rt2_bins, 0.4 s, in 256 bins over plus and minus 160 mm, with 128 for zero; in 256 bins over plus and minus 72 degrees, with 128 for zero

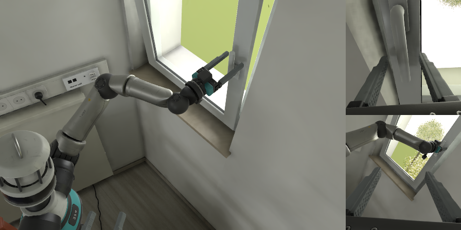R 257 -83 1528, 15 99 -7, 91 -11 41, 80. L 592 406 1601, 75 63 22, -65 76 3, 56. Camera 426 -289 2235, -2 59 -80, 100 4 0

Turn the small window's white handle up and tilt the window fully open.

0 128 128 128 128 128 128 0 87 93 116 128 128 128 0
